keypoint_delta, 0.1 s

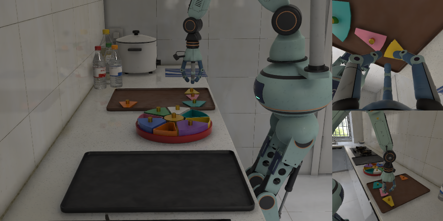R 118 432 1826, 0 100 -1, -1 1 100, 30, tips 0 -23 147, 20 12 147, -20 12 147. Base. Camera 514, 0 30 95, 100 1 0

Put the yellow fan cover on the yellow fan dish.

R501521529499500497500499506i500500500m500500500 B500500500
